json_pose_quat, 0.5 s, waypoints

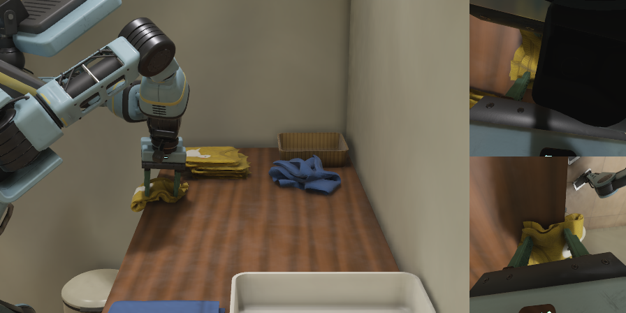R 481 -29 23, -6 12 -99, -93 36 10, 63. L 516 46 21, -7 -7 -100, -93 37 4, 67. Base. Camera -179 -1610 649, 46 83 -30, 87 -49 -2
{"right": {"position": [0.481, -0.029, 0.023], "rotation": [0.009, -0.563, 0.824, 0.070], "gripper": 0.063}, "left": {"position": [0.516, 0.046, 0.021], "rotation": [0.049, 0.560, -0.827, 0.009], "gripper": 0.067}, "base": [0.000, 0.000, 0.000]}

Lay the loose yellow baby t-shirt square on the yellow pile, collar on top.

{"right": {"position": [0.490, -0.034, 0.020], "rotation": [0.002, -0.559, 0.826, 0.077]}, "left": {"position": [0.526, 0.042, 0.018], "rotation": [0.055, 0.563, -0.825, -0.004], "gripper": 0.068}}
